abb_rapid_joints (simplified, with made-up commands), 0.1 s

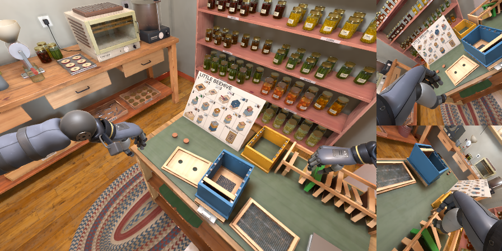R joints 5 84 -33 76 -44 54 80, 407 -535 989, 9 -2 -100, 48 87 3, 9, tips 15 30 124, 15 64 126, 7 43 74, -10 41 66, -21 39 60. L joints 69 53 -79 116 64 -55 21, 501 128 1099, 0 0 -100, -71 71 0, 24, tips 15 -27 124, 21 -66 125, 4 -66 125, -12 -67 122, -28 -68 109. Torso joints 873. Base. Camera 130 -9 1585, 69 -8 -72, -12 -99 0
T_ROB_R: MoveAbsJ [4.8,84.0,-32.7,75.9,-43.8,54.3,79.9], v10, fine, tool0;
T_ROB_R: g_MoveTo 8.6;
T_ROB_R: Set_thumb [15.0,29.8,124.3];
T_ROB_R: Set_index [15.1,63.5,125.8];
T_ROB_R: Set_middle [6.7,43.3,74.0];
T_ROB_R: Set_ring [-9.8,40.7,65.6];
T_ROB_R: Set_little [-21.4,38.6,59.9];
T_ROB_L: MoveAbsJ [69.1,52.8,-79.3,115.5,63.8,-54.6,20.6], v10, fine, tool0;
T_ROB_L: g_MoveTo 23.6;
T_ROB_L: Set_thumb [14.7,-27.3,124.4];
T_ROB_L: Set_index [21.2,-65.9,125.1];
T_ROB_L: Set_middle [3.6,-65.9,125.0];
T_ROB_L: Set_ring [-12.4,-66.9,121.7];
T_ROB_L: Set_little [-28.0,-68.3,109.2];
Set_torso [872.5];
Set_base [0.0,0.0,0.0];

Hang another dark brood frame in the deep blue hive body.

T_ROB_R: MoveAbsJ [7.2,80.0,-33.0,65.7,-45.5,55.6,82.6], v500, fine, tool0;
T_ROB_R: g_MoveTo 8.4;
T_ROB_R: Set_thumb [15.2,29.2,124.3];
T_ROB_R: Set_index [14.8,63.3,125.8];
T_ROB_R: Set_middle [6.7,43.4,74.1];
T_ROB_R: Set_little [-21.2,38.6,60.0];
T_ROB_L: g_MoveTo 23.2;
T_ROB_L: Set_thumb [14.7,-27.6,124.4];
T_ROB_L: Set_ring [-12.4,-66.6,121.7];
T_ROB_L: Set_little [-27.9,-67.8,109.2];
